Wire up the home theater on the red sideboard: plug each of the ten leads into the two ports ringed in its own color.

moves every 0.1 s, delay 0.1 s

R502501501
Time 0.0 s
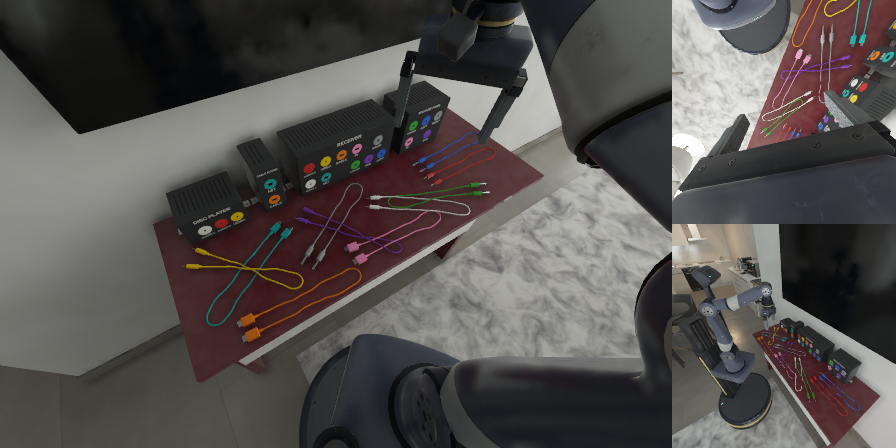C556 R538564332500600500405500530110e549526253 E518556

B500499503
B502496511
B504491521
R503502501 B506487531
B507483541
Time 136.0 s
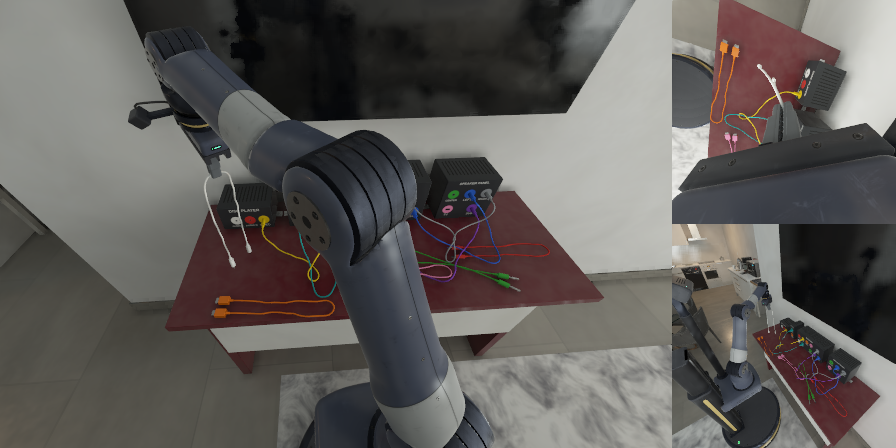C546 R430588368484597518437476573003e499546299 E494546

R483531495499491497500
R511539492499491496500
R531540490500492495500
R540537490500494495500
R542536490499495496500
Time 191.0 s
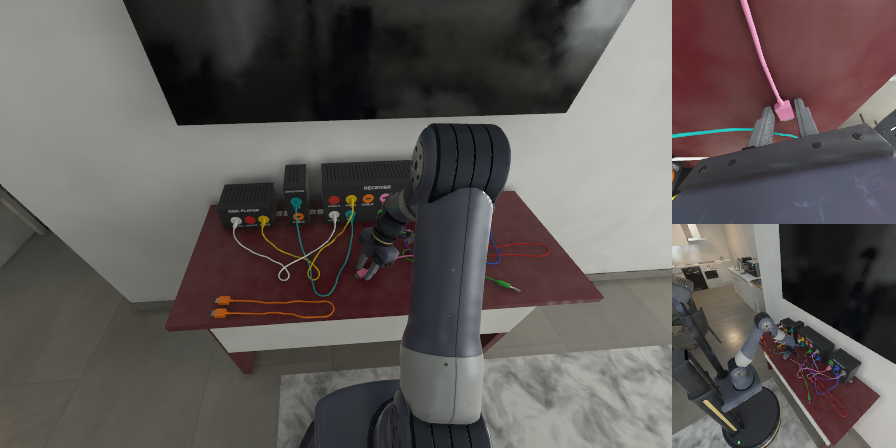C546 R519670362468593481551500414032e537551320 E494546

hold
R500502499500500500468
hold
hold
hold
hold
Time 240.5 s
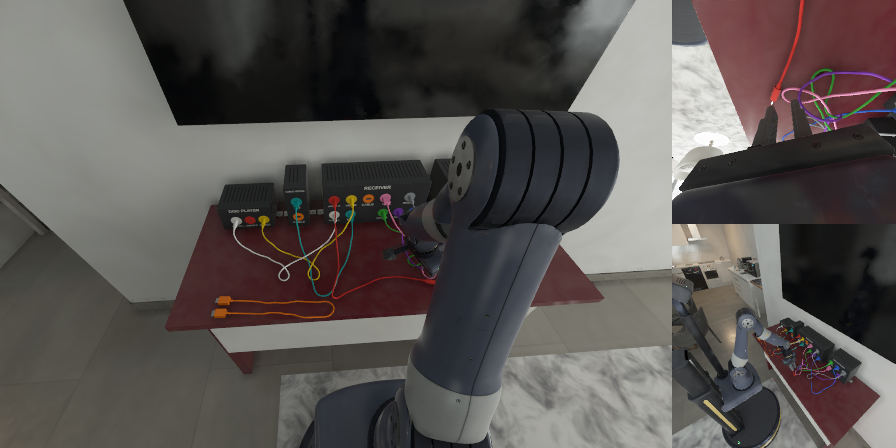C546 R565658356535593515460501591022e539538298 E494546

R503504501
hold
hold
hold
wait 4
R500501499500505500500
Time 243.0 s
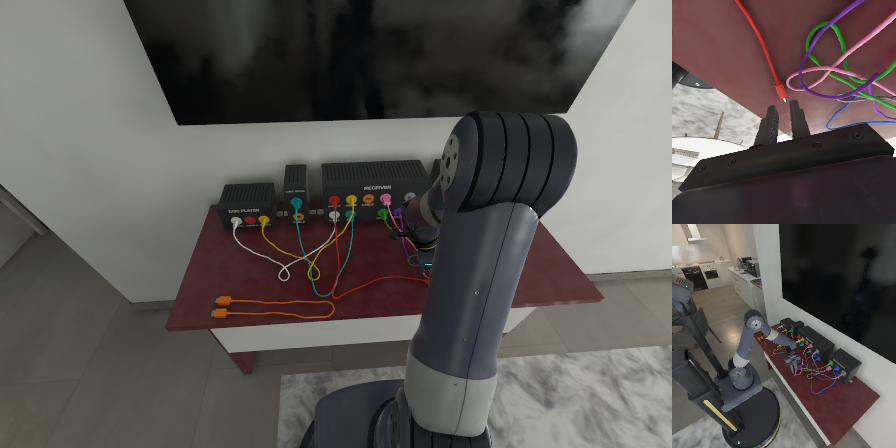C546 R569661354536593491523500597019e541542307 E494546

R512516495
R507518496500501500500
R502518498
R500514500
R500509500
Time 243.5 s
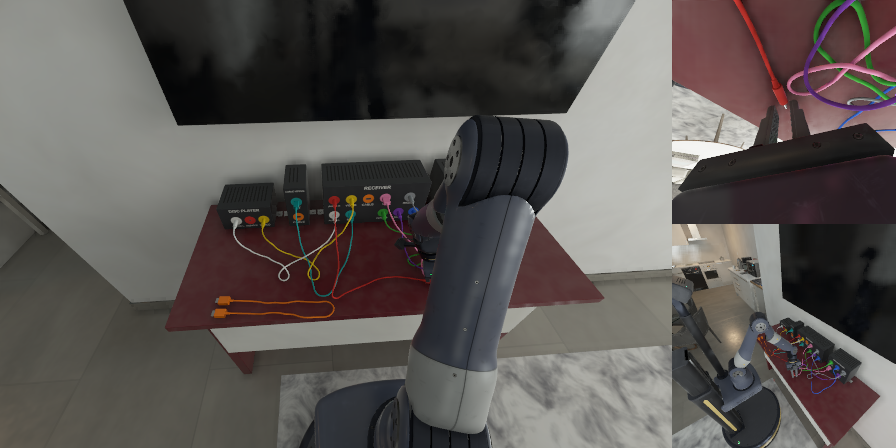C546 R572669353536593491524500597019e544546312 E494546

hold
hold
R496502500
R492501501
R489501502
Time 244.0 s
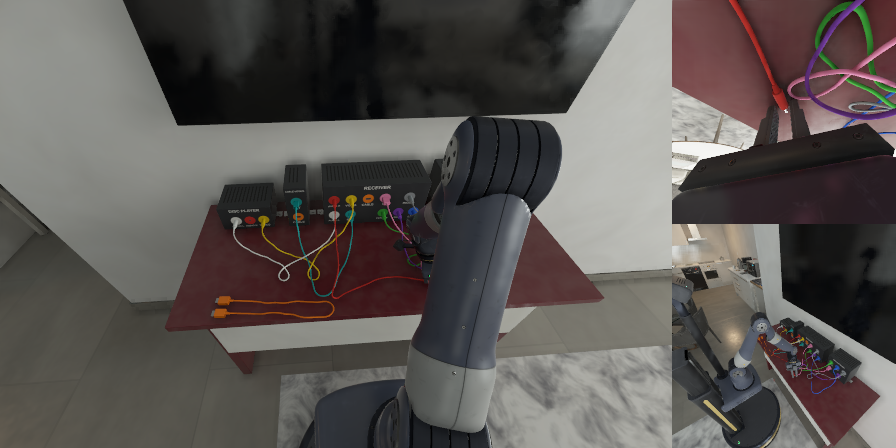C546 R571670353536593491524500597019e543546313 E494546

R488501502
R490501502
R494501501
R497501500
hold
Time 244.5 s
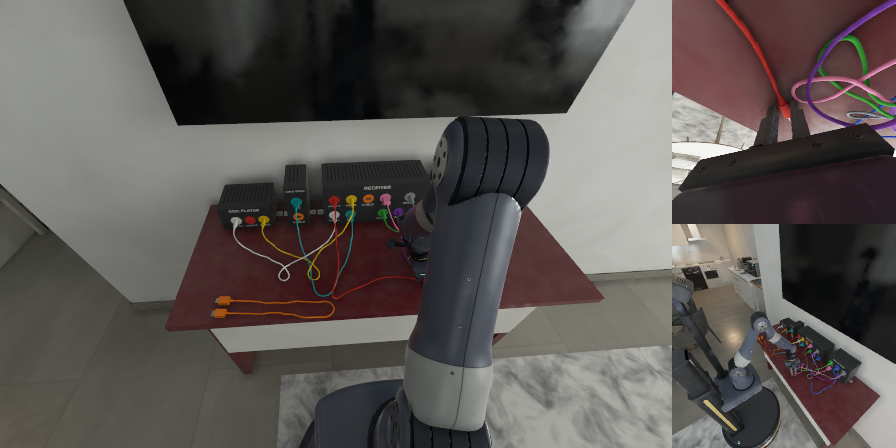C546 R567670354536593491524500597019e541546313 E494546

hold
R500501500
hold
hold
R500501500500500500481
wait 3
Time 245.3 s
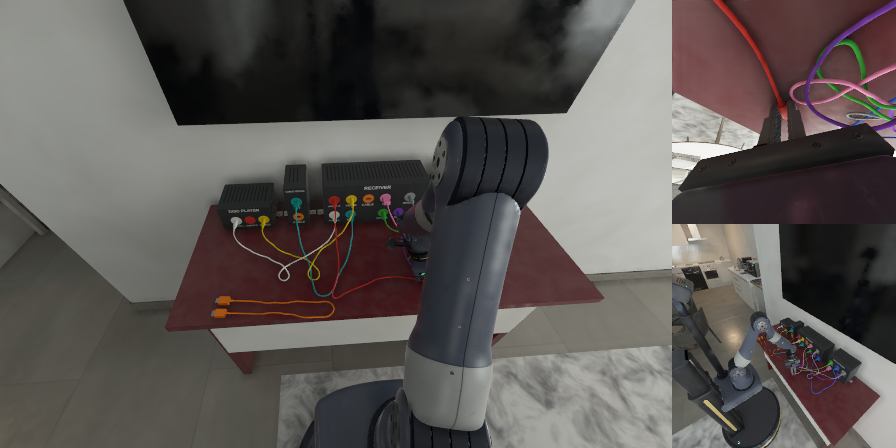C546 R567670354536593491524500597011e541546314 E494546

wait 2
R498491499500499500500
R495479500500498500500
R488468503500495500500
R480463506500490500500
R469459508500486500500
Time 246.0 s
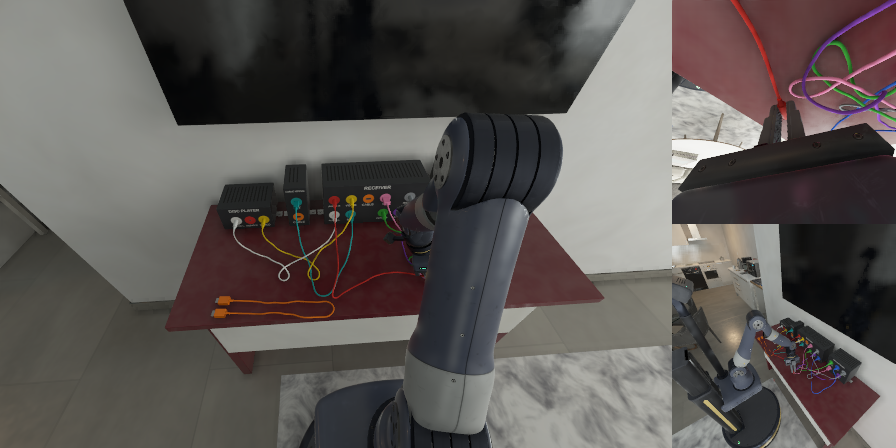C546 R563659355537593493518500598011e537540304 E494546

R461461510500484500500
R453470512500482500500
R448479512500481500500
R446486512500480500500
R445491512500479501500
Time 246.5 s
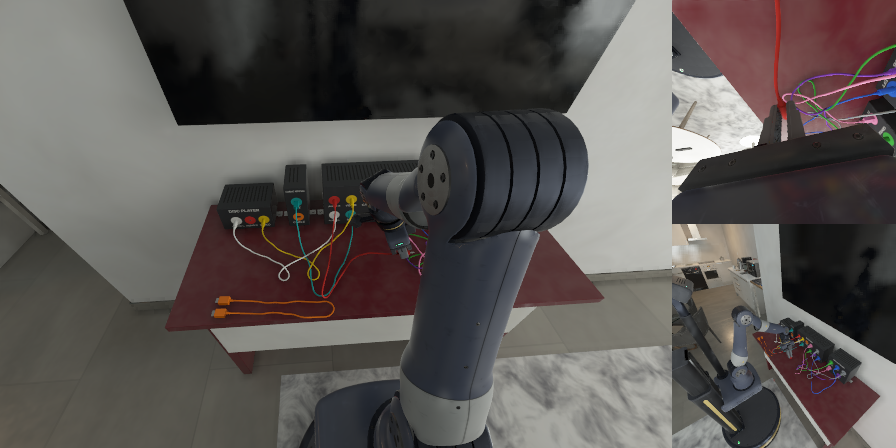C546 R538642361537593506484500599011e528536293 E494546

R444494512500478501500
R443496513500477501500
R442498513500477501500
R442500512500477501500
R443502512500476500500
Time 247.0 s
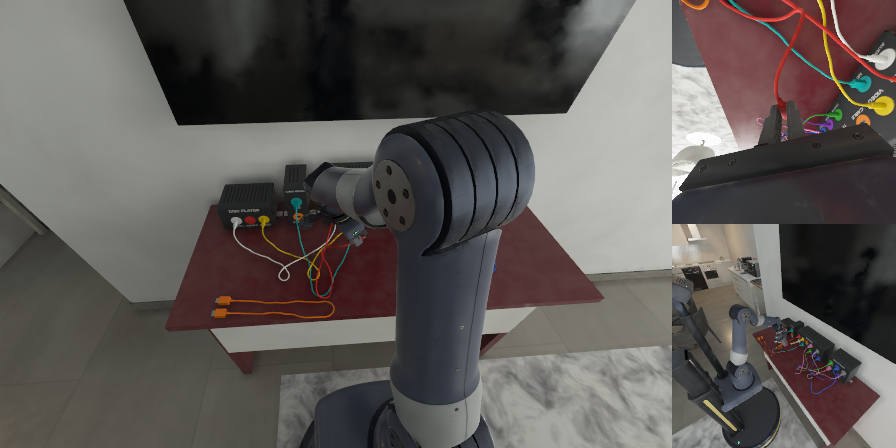C546 R507638368531593520445500584011e519538294 E494546

R443502512500476500500
R443503512500477501500
R443504512500477501500
R443506512500477501500
R442507513500477501500
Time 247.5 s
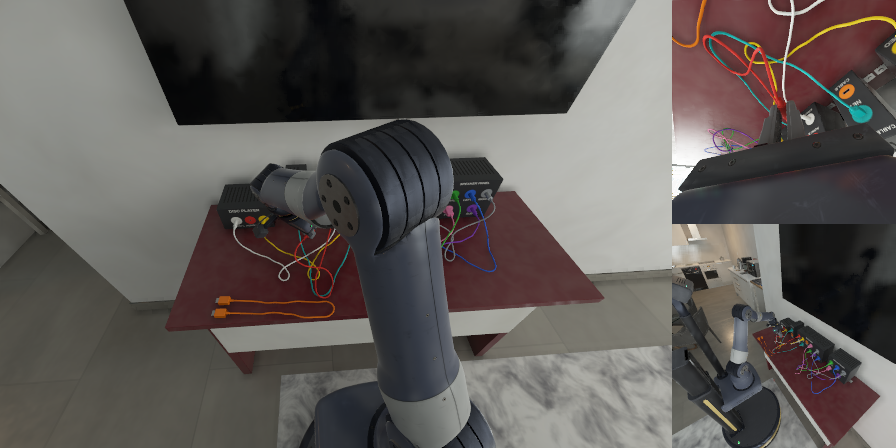C546 R475639374520593531414501551011e506543300 E494546

R443510513500478501500
R444514514501479501500
R447520515501480501500
R451527517500482501500
R455534520500483500500
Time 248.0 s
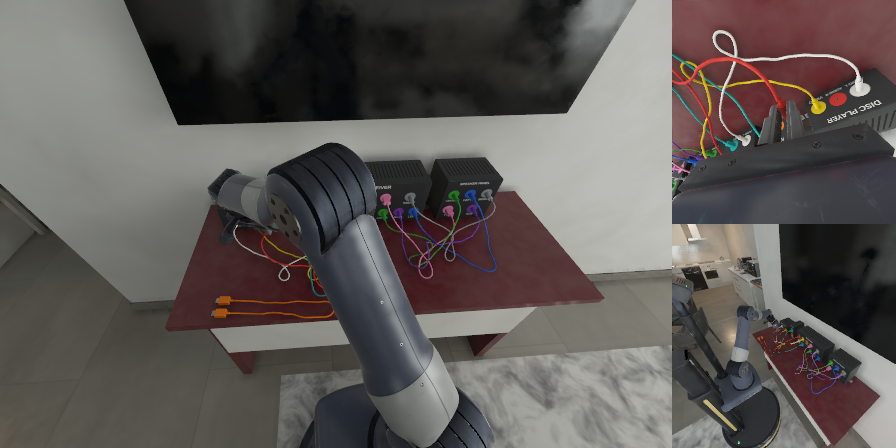C546 R444647382505593536401500514011e491556308 E494546

R462537523501485500500
R475530527500489501500
R489517529500494501500
R497507523501497501500
R500503513
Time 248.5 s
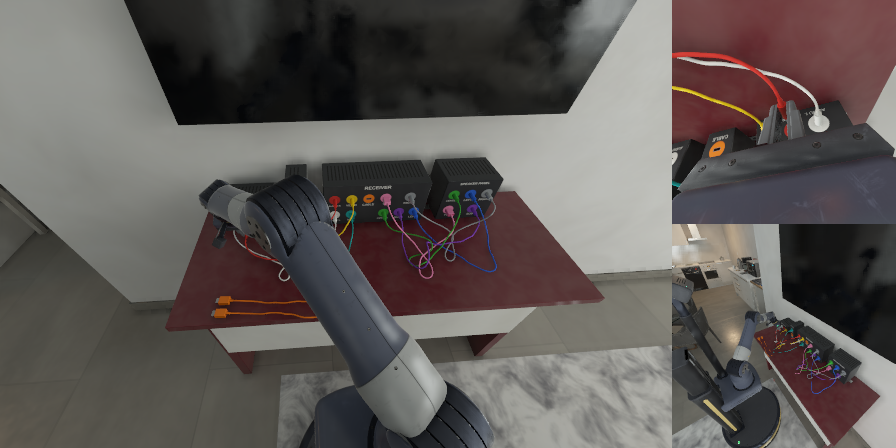C546 R429661395498593537400500493011e483573319 E494546

R501500507
hold
R502500501
hold
R501500500
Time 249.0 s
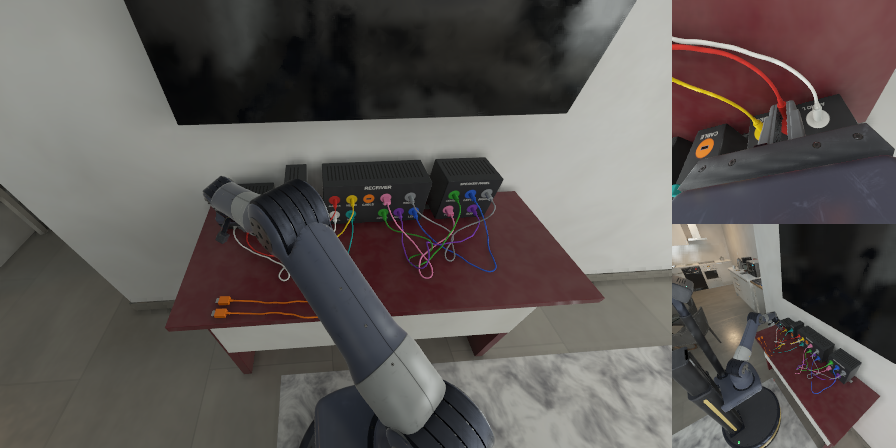C546 R429661398497593537400500493011e483574320 E494546

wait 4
R501499499
R502499499
hold
hold
hold
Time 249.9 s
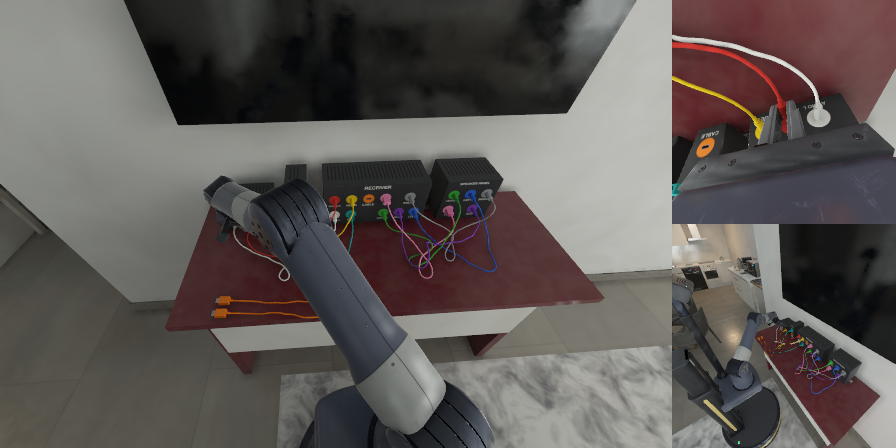C546 R429661398497593537400500493011e483574320 E494546

R501499500
R501498501
R501498503
R501499504
R501500505
R500501505
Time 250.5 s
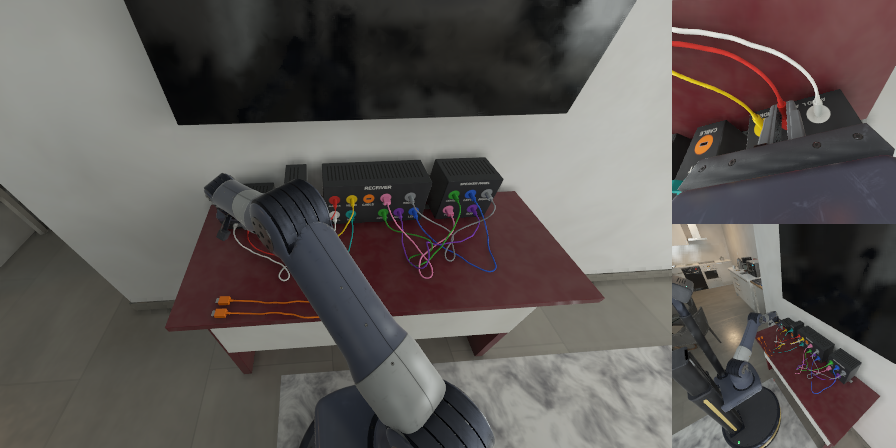C546 R429660400497593537400500493011e483575321 E494546

R500501505
R500501507
R500501509501500501500
R500500512
R500499514
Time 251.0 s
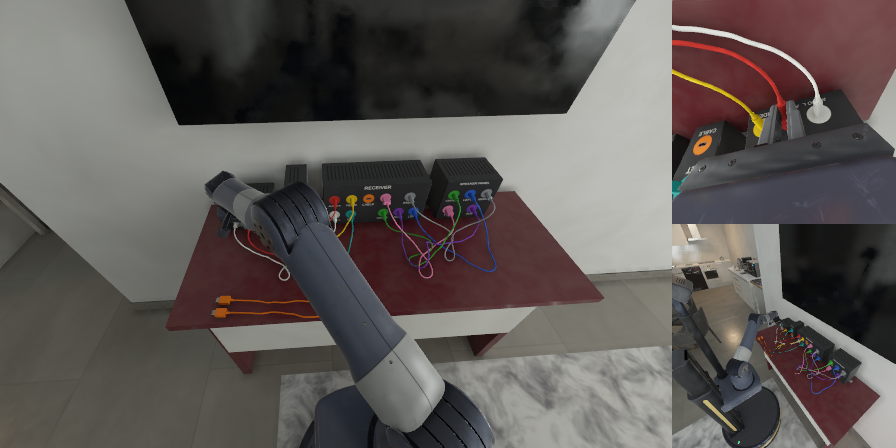C546 R429661401498594534400501493011e483577323 E494546

R500499516
R501499515
R501500510
R502500508
hold
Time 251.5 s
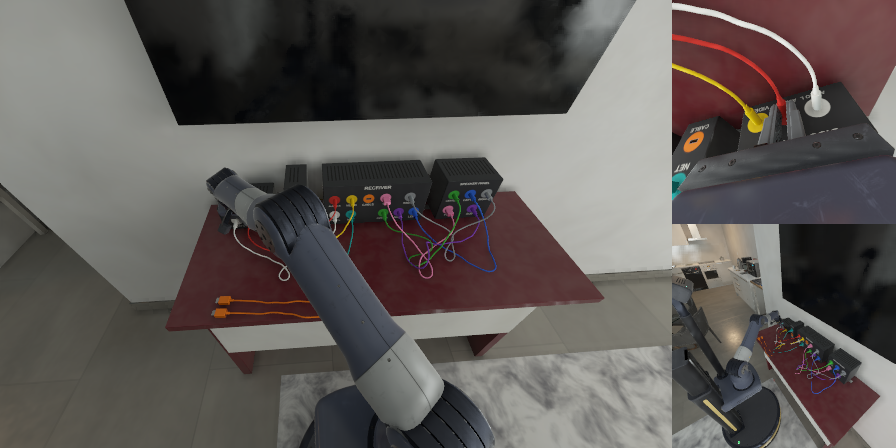C546 R429661405497594535400500493011e483580324 E494546

hold
R502500503
R502500499
R502500498
hold
hold
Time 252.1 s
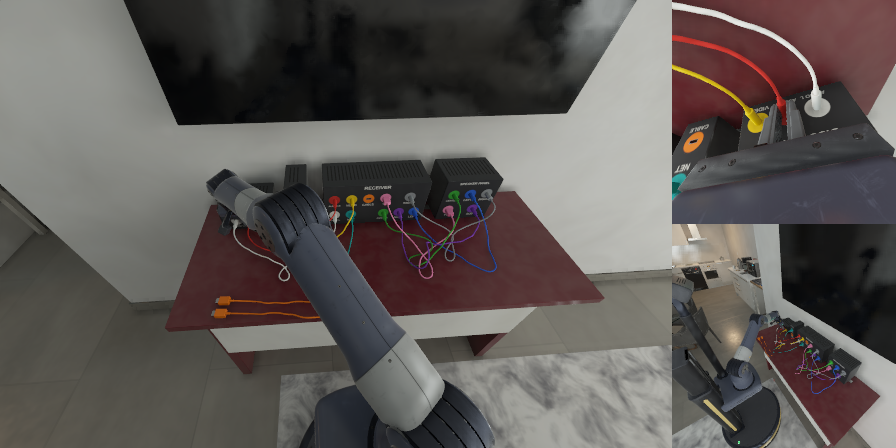C546 R429661404497593537400499493011e483578323 E494546

R503500498500501499520
hold
R502499499500500500500
hold
hold
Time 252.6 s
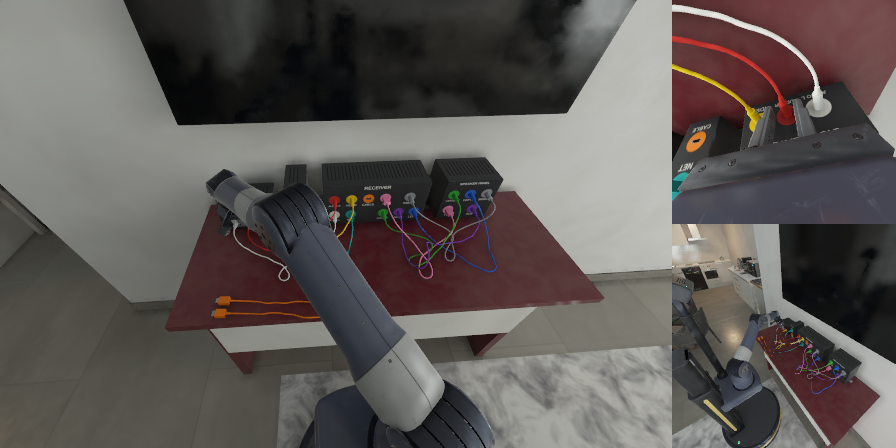C546 R429660404497593537400500493031e483578323 E494546

hold
R501495497
R501486493
R501473488
R502461484
R502456479501494500500
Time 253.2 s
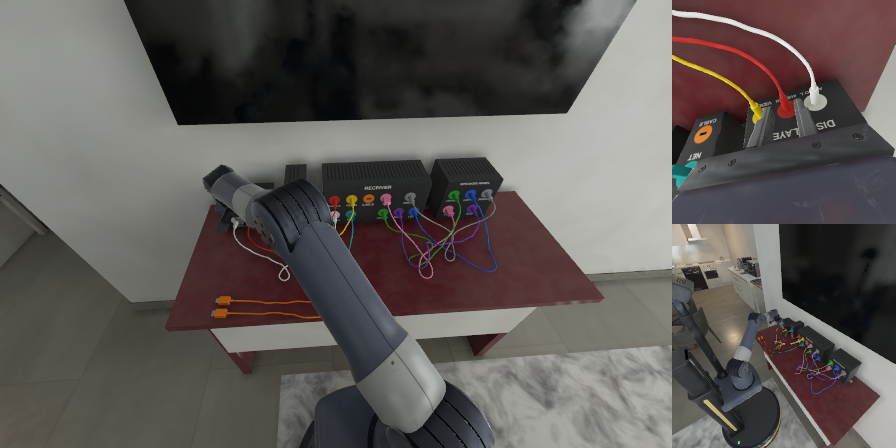C546 R429652400497593537400500493031e485570319 E494546

R501456474503484500500
R500469467503476501500
R500491460502473501500
R500508456501471500500
R500514456500471500500
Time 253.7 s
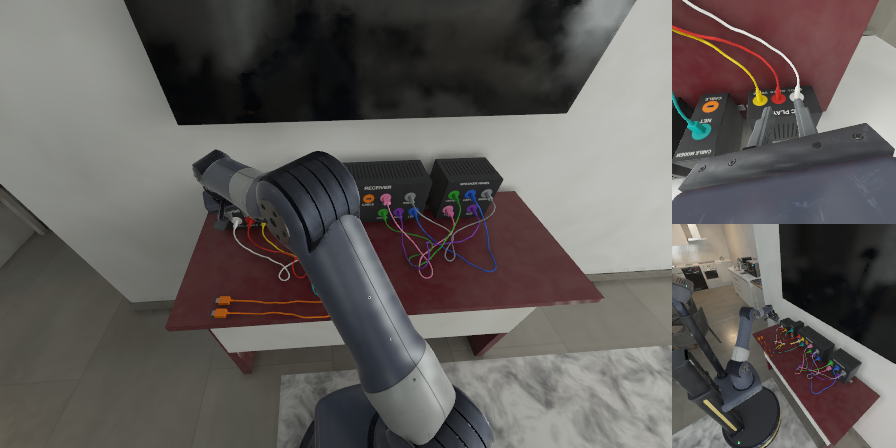C546 R429638383482591537410500457031e495552305 E494546

R501514458499471500500
R501513458499471500500
R501513459500471500500
R501514459500471500500
R502514457500471500500
